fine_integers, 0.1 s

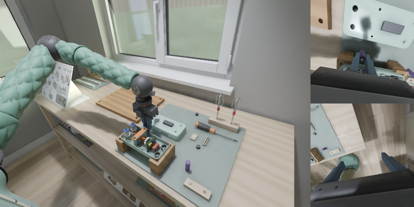R 564 -478 317, 0 0 -100, 0 -100 0, 110. L 618 83 80, 0 0 -100, 9 -100 0, 16. Base. Camera 263 -335 553, 60 59 -54, 67 -74 -7
56443,-47799,31708,-31401,-6,35,11000,61812,8293,8035,31361,1430,0,1633,0,0,0

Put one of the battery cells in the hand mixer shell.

56385,-47810,31730,-31390,-7,32,11000,61285,6786,12438,31369,1432,-10,12,2,1,-3
